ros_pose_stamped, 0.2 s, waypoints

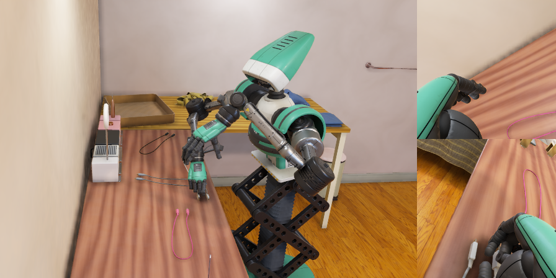R 354 21 15, -14 5 -99, 31 95 0, 1, tips 18 35 106, 18 59 108, 6 43 74, -10 40 66, -21 39 59. L 468 285 320, 0 0 -100, -100 0 0, 96, tips 15 12 123, 21 -106 124, 4 -106 125, -12 -107 122, -28 -104 102. Base. Camera 890 1430 893, -33 -86 -38, -94 33 7
right_pose: {position: {x: 0.3545, y: 0.0206, z: 0.0145}, orientation: {x: -0.156, y: -0.985, z: -0.012, w: 0.072}}
right_gripper: {position: 0.0011}
right_thumb: {thumb_x: 0.0177, thumb_y: 0.0349, thumb_z: 0.1061}
right_index: {index_x: 0.0182, index_y: 0.0587, index_z: 0.1080}
right_middle: {middle_x: 0.0062, middle_y: 0.0433, middle_z: 0.0743}
right_ring: {ring_x: -0.0098, ring_y: 0.0400, ring_z: 0.0664}
right_little: {little_x: -0.0211, little_y: 0.0388, little_z: 0.0592}
left_pose: {position: {x: 0.4680, y: 0.2847, z: 0.3197}, orientation: {x: 0.707, y: -0.707, z: 0.000, w: 0.000}}
left_gripper: {position: 0.0960}
left_thumb: {thumb_x: 0.0151, thumb_y: 0.0120, thumb_z: 0.1231}
left_index: {index_x: 0.0211, index_y: -0.1057, index_z: 0.1242}
left_middle: {middle_x: 0.0040, middle_y: -0.1062, middle_z: 0.1253}
left_ring: {ring_x: -0.0125, ring_y: -0.1069, ring_z: 0.1215}
left_little: {little_x: -0.0281, little_y: -0.1044, little_z: 0.1022}
base: {forward: 0.0000, left: 0.0000, turn_left: 0.000}

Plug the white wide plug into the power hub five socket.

right_pose: {position: {x: 0.3543, y: 0.0192, z: 0.0038}, orientation: {x: -0.157, y: -0.985, z: -0.012, w: 0.072}}
right_index: {index_x: 0.0187, index_y: 0.0586, index_z: 0.1078}
right_middle: {middle_x: 0.0061, middle_y: 0.0428, middle_z: 0.0741}
right_ring: {ring_x: -0.0099, ring_y: 0.0395, ring_z: 0.0660}
right_little: {little_x: -0.0208, little_y: 0.0388, little_z: 0.0591}
left_pose: {position: {x: 0.4681, y: 0.2848, z: 0.3194}, orientation: {x: 0.707, y: -0.707, z: 0.000, w: 0.000}}
base: {forward: 0.0001, left: 0.0001, turn_left: 0.001}
